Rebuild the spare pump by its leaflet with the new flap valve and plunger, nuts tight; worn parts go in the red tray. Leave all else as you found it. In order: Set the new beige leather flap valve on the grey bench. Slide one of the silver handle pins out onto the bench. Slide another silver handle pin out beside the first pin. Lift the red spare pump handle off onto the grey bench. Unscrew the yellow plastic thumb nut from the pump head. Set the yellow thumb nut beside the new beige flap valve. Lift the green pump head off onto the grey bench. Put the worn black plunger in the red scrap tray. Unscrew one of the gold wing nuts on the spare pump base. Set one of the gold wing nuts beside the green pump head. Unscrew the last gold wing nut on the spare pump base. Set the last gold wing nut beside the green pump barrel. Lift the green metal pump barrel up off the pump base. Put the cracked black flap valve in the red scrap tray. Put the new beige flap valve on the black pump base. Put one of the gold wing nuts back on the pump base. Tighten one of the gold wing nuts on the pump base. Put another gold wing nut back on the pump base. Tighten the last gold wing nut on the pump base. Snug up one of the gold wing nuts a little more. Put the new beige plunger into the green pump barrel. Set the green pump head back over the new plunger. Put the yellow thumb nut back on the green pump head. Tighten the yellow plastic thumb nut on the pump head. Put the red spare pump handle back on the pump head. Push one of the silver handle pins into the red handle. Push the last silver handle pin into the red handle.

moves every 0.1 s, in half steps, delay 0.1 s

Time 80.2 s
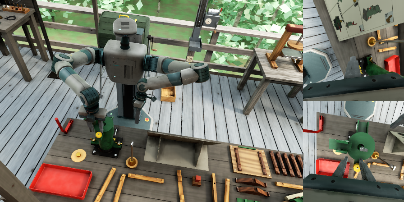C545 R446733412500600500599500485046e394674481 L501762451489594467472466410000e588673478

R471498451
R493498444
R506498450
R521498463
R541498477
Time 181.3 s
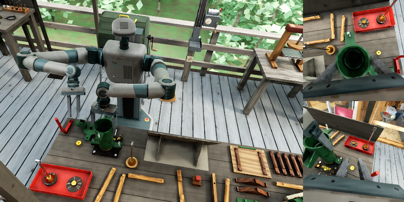C545 R408740440506570429400500492035e326698519 L454749425496597475401500515112e541687455

L502488504
hold
hold
hold
hold
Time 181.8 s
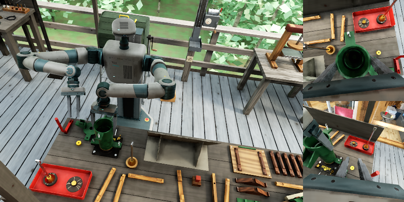C545 R408740440506570429400501492035e326698519 L454749425496597475401500515112e541687455

hold
L503486505
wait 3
L502496501500500500516
hold
L503498503
hold
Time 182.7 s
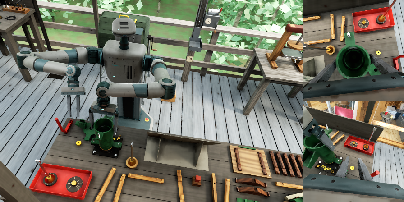C545 R408739441506570429400500492035e326698519 L454748425496597475401500515128e541686455

L503502503
L504482511
L506458521
L508436531
L511424536500498500500
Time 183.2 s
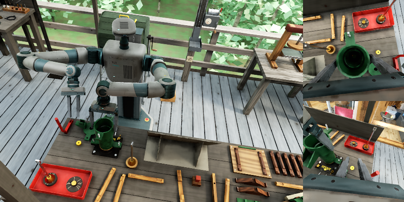C545 R408740440506570429400500492035e326698519 L454746426496597475401500515128e541685456

L518422537500494503500
L527422536498486506460
L544430535496474510460
L558438534495458515460
L567454532496442523460e576470529
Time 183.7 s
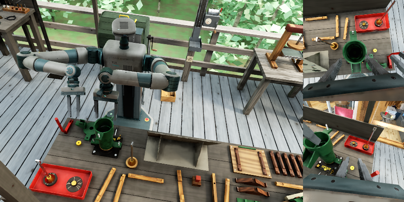C545 R408740441506570429400501492035e326698519 L458730434495596473400497508088e545676460

L570472529494428529460
L563496525493420536480
L555516522493418539500
L545534518496416541500
L539546513497416543500
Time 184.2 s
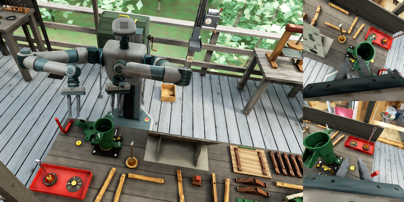C545 R408740441506570429400501492035e326698519 L472725439490593464413475459034e563672466

L532556512498418546500
L526564509499420547500e543536500
L522572508499420550500
L518578507501420551500
L512584508501422554500
